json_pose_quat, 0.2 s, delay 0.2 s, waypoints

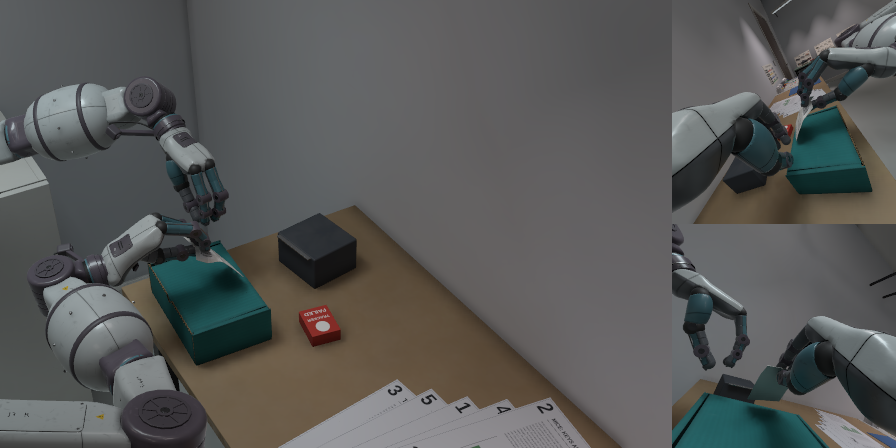R 769 -3 169, 87 -5 -49, 48 -21 86, 0, tips 22 51 152, 30 66 154, 6 73 153. L 835 108 150, -2 -41 -91, -24 89 -39, 15, tips 22 -40 153, 30 -75 155, 6 -76 154. Base. Camera 242 -1318 1235, 43 68 -59, 85 -53 0
{"right": {"position": [0.769, -0.003, 0.169], "rotation": [0.333, 0.679, 0.535, 0.377], "gripper": 0.000, "thumb": [0.022, 0.051, 0.152], "index": [0.030, 0.066, 0.154], "middle": [0.006, 0.073, 0.153]}, "left": {"position": [0.835, 0.108, 0.150], "rotation": [0.035, 0.118, -0.971, 0.205], "gripper": 0.015, "thumb": [0.022, -0.040, 0.153], "index": [0.030, -0.075, 0.155], "middle": [0.006, -0.076, 0.154]}, "base": [0.000, 0.000, 0.000]}

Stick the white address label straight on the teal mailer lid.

{"right": {"position": [0.769, -0.003, 0.165], "rotation": [0.321, 0.695, 0.516, 0.385], "thumb": [0.023, 0.059, 0.149], "index": [0.030, 0.059, 0.151], "middle": [0.006, 0.072, 0.153]}, "left": {"position": [0.836, 0.109, 0.150], "rotation": [0.034, 0.122, -0.971, 0.205], "middle": [0.005, -0.076, 0.154]}}
